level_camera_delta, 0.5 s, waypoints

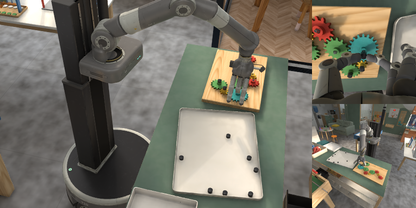R 415 1279 1516, -2 100 -4, -33 -4 -94, 12, tips 0 -19 157, 30 108 169, 0 16 160, -30 108 169. Base. Camera 1350, 0 67 74, 100 0 0

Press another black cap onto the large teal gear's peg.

R501504499500500500488t500502499i500500500m500496498r500500500 B500500500
